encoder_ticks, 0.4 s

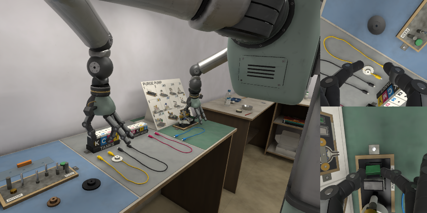R joints 91 54 -124 91 -60 -17 -54, 529 -457 50, 12 -27 -96, -99 -2 -12, 21, tips 0 -21 144, 23 87 142, 0 18 146, -23 79 145. L joints 102 53 -119 115 -69 -1 -2, 462 280 145, 0 0 -100, 88 48 0, 33, tips 0 26 145, 23 -103 129, 0 -25 147, -23 -101 130. Torso joints 828. Base. Camera -55 627 427, 60 -76 -26, -77 -63 7
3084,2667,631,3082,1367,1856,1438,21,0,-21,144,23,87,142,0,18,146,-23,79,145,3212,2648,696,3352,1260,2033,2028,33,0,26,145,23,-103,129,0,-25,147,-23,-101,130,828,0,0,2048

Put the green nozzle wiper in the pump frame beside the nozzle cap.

3072,2660,654,2977,1358,2022,1362,6,0,-10,141,23,89,140,0,3,140,-23,79,145,3212,2649,696,3353,1260,2033,2029,34,0,26,145,23,-103,129,0,-25,147,-23,-103,129,828,0,0,2048
